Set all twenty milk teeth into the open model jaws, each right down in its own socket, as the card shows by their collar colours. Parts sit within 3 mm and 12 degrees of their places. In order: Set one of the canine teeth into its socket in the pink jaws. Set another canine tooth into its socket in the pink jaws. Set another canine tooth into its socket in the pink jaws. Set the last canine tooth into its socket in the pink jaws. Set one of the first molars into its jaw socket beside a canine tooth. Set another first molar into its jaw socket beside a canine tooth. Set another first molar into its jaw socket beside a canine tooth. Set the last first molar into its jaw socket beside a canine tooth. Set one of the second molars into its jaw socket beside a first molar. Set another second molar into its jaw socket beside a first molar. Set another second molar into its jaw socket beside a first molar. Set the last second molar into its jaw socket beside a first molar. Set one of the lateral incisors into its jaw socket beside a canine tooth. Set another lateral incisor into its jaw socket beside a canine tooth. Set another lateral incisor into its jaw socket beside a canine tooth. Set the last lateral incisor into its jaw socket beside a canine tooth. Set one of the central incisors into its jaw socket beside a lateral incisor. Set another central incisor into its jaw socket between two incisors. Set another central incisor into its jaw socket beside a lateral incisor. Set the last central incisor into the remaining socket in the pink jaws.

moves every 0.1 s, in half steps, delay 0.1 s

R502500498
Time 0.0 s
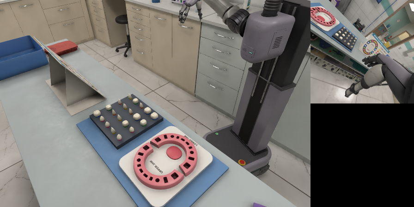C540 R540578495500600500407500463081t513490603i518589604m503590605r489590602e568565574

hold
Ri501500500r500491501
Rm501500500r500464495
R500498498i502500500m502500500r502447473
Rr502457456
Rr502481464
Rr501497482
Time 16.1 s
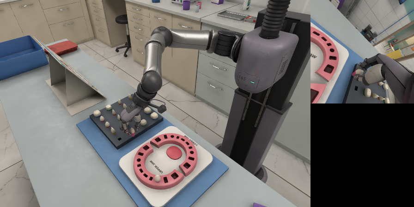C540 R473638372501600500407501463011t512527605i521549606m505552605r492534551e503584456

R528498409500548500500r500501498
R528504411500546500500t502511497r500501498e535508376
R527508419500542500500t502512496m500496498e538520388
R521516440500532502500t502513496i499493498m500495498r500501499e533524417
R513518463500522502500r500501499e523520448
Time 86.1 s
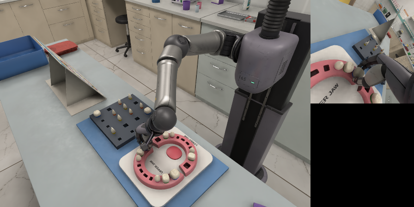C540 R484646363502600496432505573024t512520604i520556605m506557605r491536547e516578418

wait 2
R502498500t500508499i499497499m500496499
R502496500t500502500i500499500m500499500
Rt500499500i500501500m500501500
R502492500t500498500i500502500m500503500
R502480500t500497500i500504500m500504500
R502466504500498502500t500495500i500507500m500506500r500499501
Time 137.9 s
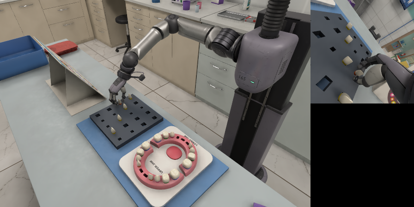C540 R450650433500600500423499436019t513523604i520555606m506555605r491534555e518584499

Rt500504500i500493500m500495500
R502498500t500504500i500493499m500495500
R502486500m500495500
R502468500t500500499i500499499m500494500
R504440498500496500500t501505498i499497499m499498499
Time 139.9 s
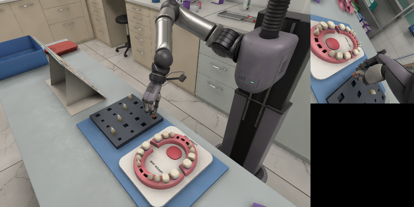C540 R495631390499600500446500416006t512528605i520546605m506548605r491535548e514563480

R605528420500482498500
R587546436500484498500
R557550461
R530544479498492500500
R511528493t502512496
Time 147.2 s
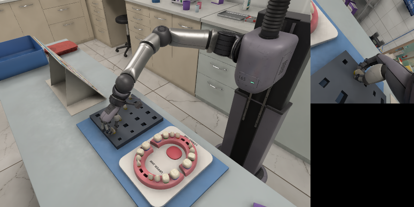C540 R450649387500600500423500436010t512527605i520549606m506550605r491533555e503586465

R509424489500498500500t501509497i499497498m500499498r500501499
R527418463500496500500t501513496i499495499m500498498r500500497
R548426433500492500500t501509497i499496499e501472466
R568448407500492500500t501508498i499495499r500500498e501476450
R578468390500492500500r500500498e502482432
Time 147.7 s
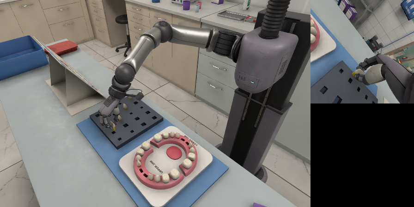C540 R454636381500600500425500434009t512529604i520549605m506551605r491534552e504580464

R582484386500492500500m499496498r500500498e503488419
R584492382500492500500r500500498
R584496382500490500500t502509497r500501498
R586498382500490500500i499495498r500501498
R586502384500490500500r500501498e521500402
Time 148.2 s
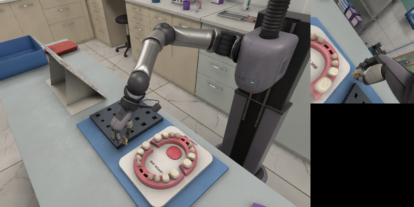C540 R469633358500600500429501430009t512528604i520549606m505550605r491534549e505577448

R584508386500492500500t501509497i499494498r500501498e527506401
R575520399500492500500e528514409
R562532414498494500500r500501499e527518421
R543538444498494500500t501510497m500496499e517522448
R525534470e509518469
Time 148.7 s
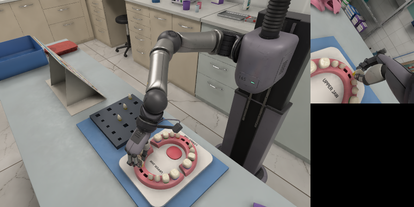C540 R483637338501600501432501426009t512528604i520549605m505550605r491536547e510578430

R511522489e503512488
Re500508496
Ri499493498m500495498
R502500500
hold
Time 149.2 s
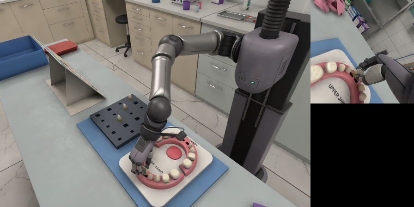C540 R485641335501600500433500425008t512528604i520549606m505550605r491536547e511581426

hold
hold
hold
hold
R502498502
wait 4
R502498500498504500500
R502500500492512497500
R502504500488516495500
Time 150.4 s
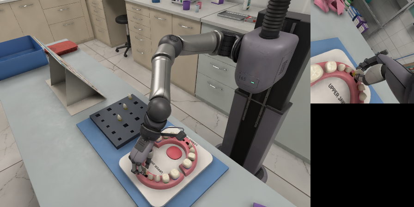C540 R485641335501600500433500426008t512528604i520548606m505550605r491536547e511581426

R502510500
R502512500
R502514500
R502514500
R502514500t503511497i499493497m500496498
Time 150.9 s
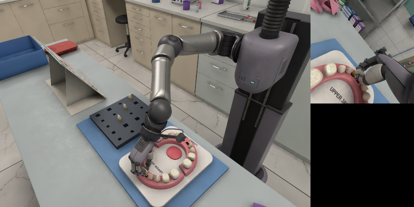C540 R485643335503600494428498431008t512528604i520548606m505550605r491536547e510582427

R502514500
R502514500
R502514500
R502510500
R502506500
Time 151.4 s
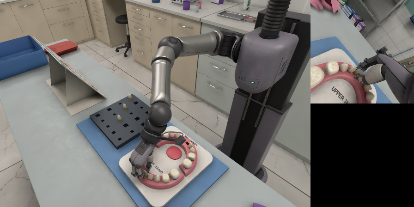C540 R485646335503600494428498431008t513528604i521548605m506550605r491536547e510583426

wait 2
R502500500t501508498i499496499m500498499
R502498500t500502500i500499500m500499500
R502496500t500499500i500501500m500501500
R502494500t500498500i500502500m500502500
R502480500t500497500i500503500m500504500
R501464506t500496500i500505500m500505500
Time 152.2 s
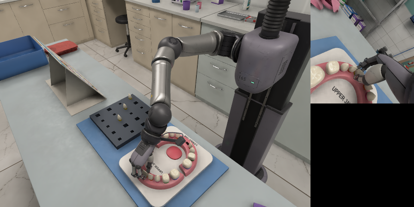C540 R485646335503600494428498431012t512526605i521550605m506551605r491536547e510583426

R487458535t500494500i500508500m500506500r500499504e486482539
R470462571502502502500t500496500r500498505e476478570
R455474606502504502500i499504500r500498506e469482599
R445484625504504502500r500499504e470486613
R442494636504504502500r500500503
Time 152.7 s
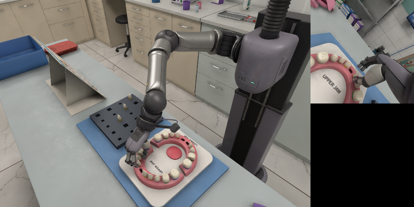C540 R480640346502600495427498431025t512520605i520558605m506558605r491534553e507580435

R442496638504504502500r500500502
R442498638504504502500
R442498638504504500500
R442500638504504500500e505514616
R440500638504504500500e510520614
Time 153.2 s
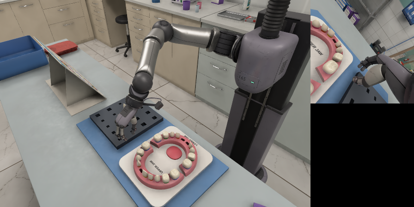C540 R468639373501600497425499433025t512520605i520558605m506558605r491534555e504578459

R440502638504504502500
R442508636504504502500
R451526621504504502500
R459544598
R474554563
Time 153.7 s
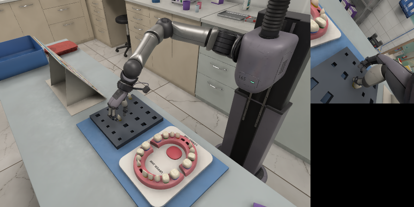C540 R457642399500600499424500435025t512520605i520558605m506558605r491534555e507582479

R487550531502502500500
R497534510
hold
hold
R502500500
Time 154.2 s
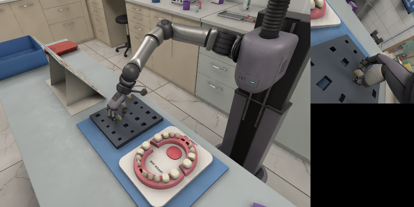C540 R454649405500600500423500436025t512520605i520558605m506558605r491534555e508585483

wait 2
R502500500t500506500i500495500m500496501
R502502500
Rt500506500i500495500m500495500
Rt500506500i500494500m500494500
Rt500506500i500495500m500494500
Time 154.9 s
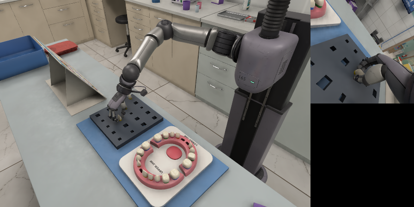C540 R454650405500600500423500436016t512525605i520553605m506554606r491534555e508585483

R502496500t500506500i500494500m500494500
R502484500t500504498i500498499m500498498
R502468500t501509497i499497499m499497498r500500499
R502438498500502500500t501513495i499496498m499495497r500500497
R503412494i499495498e507484509
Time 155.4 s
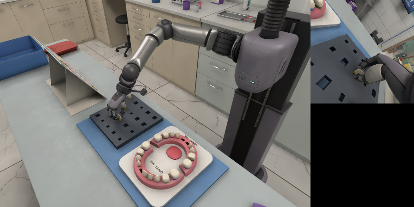C540 R454648405500600500423500436010t512528605i520550606m506550605r491534555e508585483

R513398471500506500500t501513496i499493498m500493497e501474492
R527400441500506500500t501512496r500500498e495466470
R542422406500508500500r500500498e486460439
R551450381502508500500e482462413
R558474366502508500500r500500498
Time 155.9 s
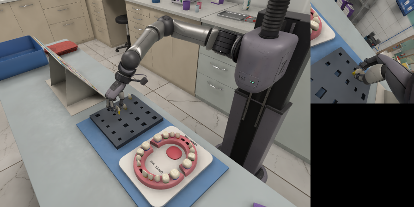C540 R457631398500600500421500439008t512529604i520549606m506550605r491534551e508580480

R562490362500508500500
R564494360500508502500r500501498
R564496360498508502500
R564498360500508502500e508490369
R564500360498508500500t502512496r500501499
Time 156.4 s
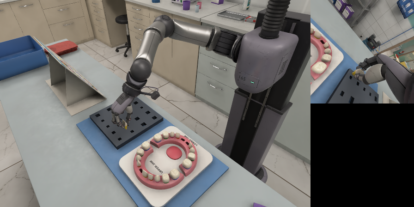C540 R467628372500600501418501443008t512529604i520549606m506550605r491535548e506573458

R564508360500508500500
R562518366498508500500
R552542391
R539562420498506500500
R522564456e513536447
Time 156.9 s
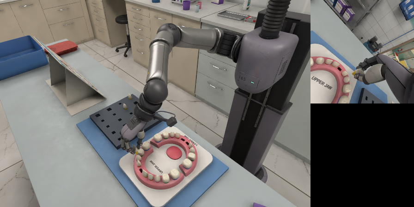C540 R479631345500600501415501448008t513529605i520549606m506550605r491536547e510574431

R510552481e504532474
R505532493500500502500
R504516500
hold
hold
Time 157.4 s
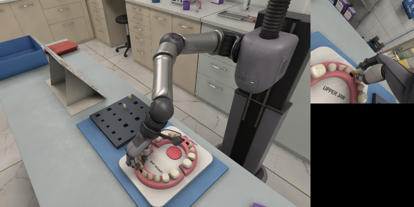C540 R481641339500600500414500449008t513529605i520549606m506550605r491536547e512579425

hold
R502498500498500500500
R502500502496500498500
R502502502492500497500
R500508502
R500510502
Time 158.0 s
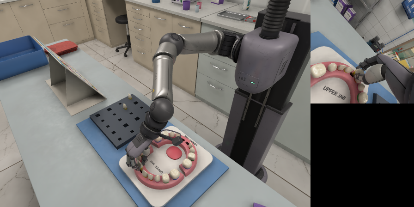C540 R481641340501600499414500449008t513529605i520549606m506550605r491536547e511579426

R500514502
R502514500
R504514500
R504514500
R502514500
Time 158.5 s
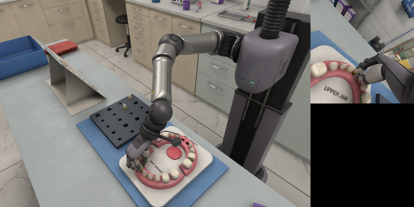C540 R481644340501600497414500449008t513529605i520549606m506550605r491536547e511580426

R502514500
R502512500
R502510500
hold
hold
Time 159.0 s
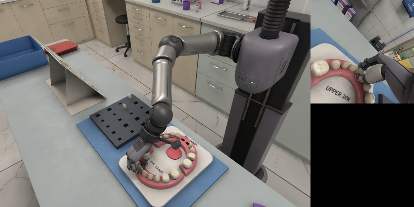C540 R481647340501600497414500449008t513529605i520549606m506550605r491536547e511582425

R502500500t501510497i499495498m499496498
R502498500t500504499i499498499m500498499
R502496500t500499500i500501500m500501500
R502492500t500498500i500502500m500502500
R502480500t500497500i500503500m500503500
R501464506t500496500i500504500m500504500
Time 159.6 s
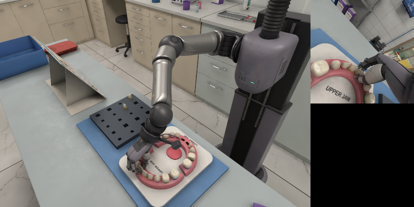C540 R481646339501600497414500449012t512526605i520551606m505552605r491536547e511581425

R491458537500498500500t500494500i500508500m500507500r500499503e484480544
R483460574500496500500m500505500r500498505
R472472609500494500500i500504500r500498505
R466482630500494500500r500499505
R463492640502492500500r500500503
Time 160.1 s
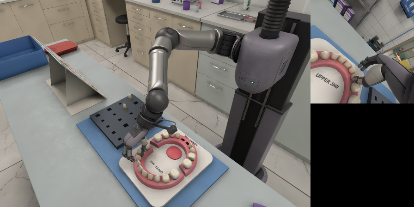C540 R478640351501600497415499447025t512520605i520559606m506558605r491533552e508577435

R463498644502492500500e483500640
R463498644502492500500e493508643
R463498644502492502500r500500501e503514642
R463498646504494502500e513520637
R463500644504492500500
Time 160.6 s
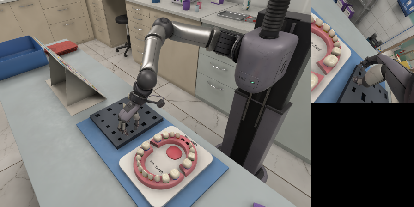C540 R470639379501600498418499443026t512520605i520559606m506558605r491534555e505577463

R463500644504492500500
R463500644502492500500
R463502644502494500500
R463508640502494500500
R469526623502494500500
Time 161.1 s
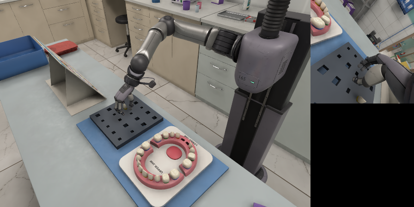C540 R462640408501600499421500439026t512520605i520559606m506558605r491534556e511583488

R475546601502494502500
R484554564
R491550533
R497534512
hold
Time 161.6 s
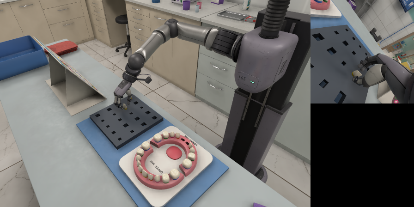C540 R458648424500600500423500436026t512520605i520559606m506558605r491534556e517590500

R502506500
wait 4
R502498498
R502498496
hold
hold
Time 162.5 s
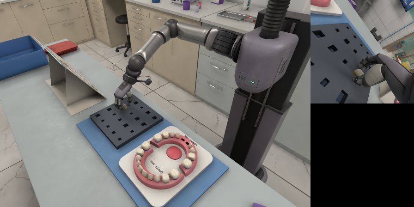C540 R458649424500600500423500436026t512520605i520559606m506558605r491534556e517590500

hold
hold
R500500500t500506500i500494500m500495500
R500502500
Rt500506500i500493500m500495500
Rt500505500i500493500m500495500
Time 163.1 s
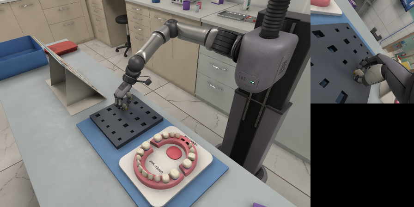C540 R458650424500600500423500436016t512525605i520554606m506554605r491534556e517590499

Rt500505500i500493500m500495500
R502496500t500506500i499493500m500495500
R502486500t500503499i499497499m500499499
R502472500t501508497i499496498m500498498r500500499
R504444496t502513495i499495497m499496497r500500497
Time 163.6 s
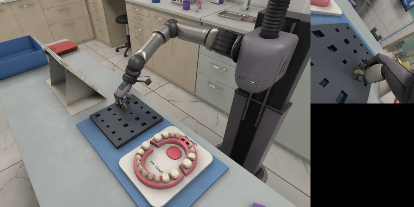C540 R458649424500600500423500436010t512527605i520548606m506550606r491534556e517590499

R511422489500502500500t502514495i499494497m499495497
R533416465500504500500t502512496i498493497
R559426438500506500500m500494498r500500498
R583448414500506500500r500500498
R595468401500506500500e474468456
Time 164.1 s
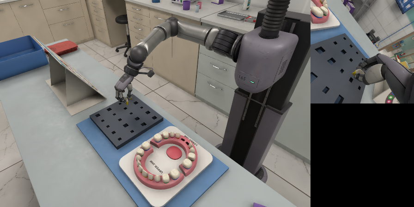C540 R463636418500600500421500438008t512529604i520549605m505550605r491534552e517588499

R603484398500506500500m500495498r500500498
R607494398500506498500
R609498400500506498500r500501498
R610498402500506500500
R612500403500506500500
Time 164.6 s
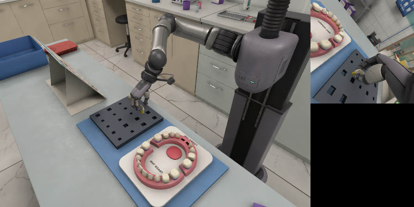C540 R483633398500600500419500441008t512529604i520549605m505550605r491534549e512581489

R614500405500508500500i499493498r500501498e476456392
R616500407e482462385
R618500409500508500500
R618502411
R619508415500506500500
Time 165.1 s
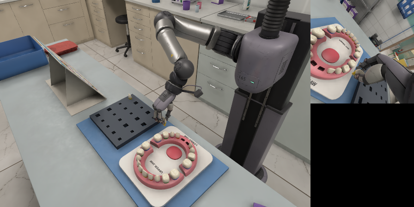C540 R504633380500600500416500446008t512529604i521549606m506550605r491535547e507572467

R608520424498506498500
R591532438498506498500e514500388
R562538458e509512421
R536536479500502500500e504516451
R515524493
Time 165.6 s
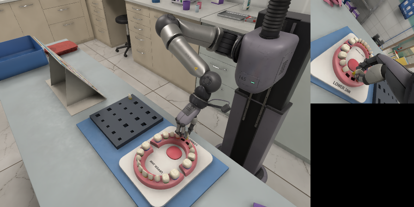C540 R522638367501600500414501449008t512529604i521549606m506550605r491535547e508568444

hold
R502504500
hold
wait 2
R502500500500506500500
R502502500500516500500
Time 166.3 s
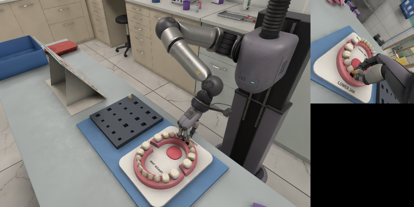C540 R523641366501600500414501449008t512529604i521549606m506550605r491535547e509570441

R500506500500520500500
R500510500
R502512500
R502514500
R502514500
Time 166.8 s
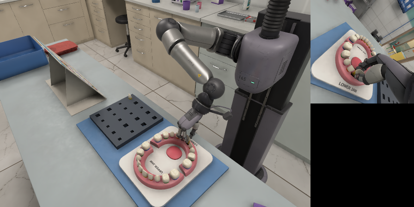C540 R523642367501600500410501457008t512529604i521549606m506550605r491535547e509570439

R502516500
R502516500
R502516500
R502514500
R502512500
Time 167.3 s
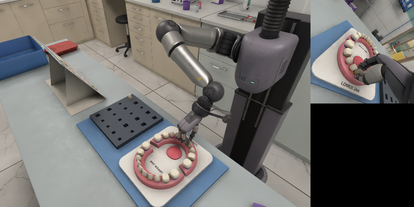C540 R523646367501600500410501457008t512529604i521549606m506550605r491535547e509571437

hold
R502504500
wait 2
R502500500t501507498i499496499m500497499r500501500
R502496500t500501500i500499500m500499500r500501500
Rt500499500i500501500m500501500r500499500
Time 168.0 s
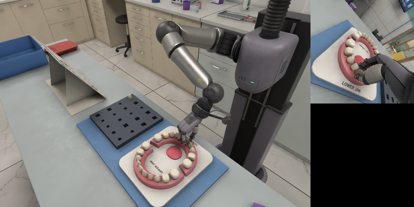C540 R523647367501600500410500457008t512528604i521549606m506550605r491536547e509572437

R502494498t500498500i500503500m500503500r500499500
R502480498t500497500i500504500m500504500
R498466504t500494500i500508500m500506500r500500501e499490516
R478458528500498502500i499508500m500505500r500499504e491486551
R455462556500494500500t501496500r500498505e484492590
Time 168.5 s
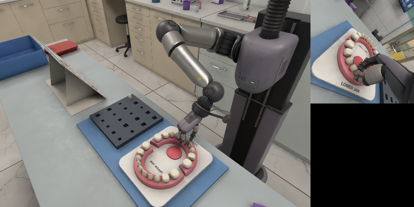C540 R523644366501600500410501457017t512524605i521554606m506555605r491535547e509571438

R431474585500492500500i499502499m500502500r500499505e481500626
R417486602500490500500r500500504e486512652
R412494612500490500500r500500503e495526667
R410498615500490502500r500500502e507540670
R410498615500490502500
